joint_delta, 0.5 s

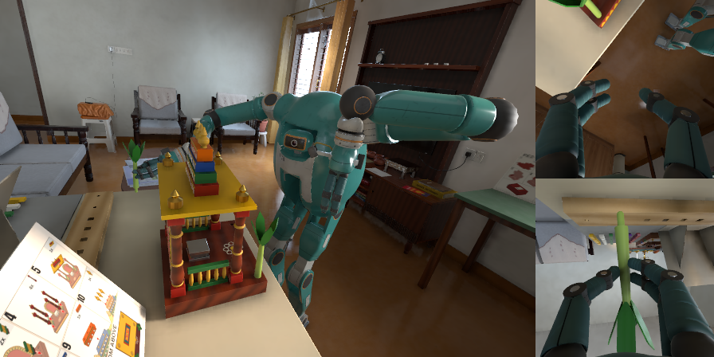R joints 50 65 -56 109 -6 -62 2, 618 -321 155, 92 -18 -34, 19 98 0, 9, tips 0 -14 145, 12 12 147, -12 13 146. L joints 92 96 -70 119 -74 89 -114, 381 339 273, 0 0 -100, -93 -36 0, 40, tips 0 29 145, 12 -28 146, -12 -28 146. Torso joints 470. Base. Camera 881 596 539, -66 -64 -38, -73 68 12

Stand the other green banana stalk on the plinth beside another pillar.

R443567467659423627493491t500511495i500490497m500492497 L499499499500499499500499t500500500i500500500m500500500 B500500500
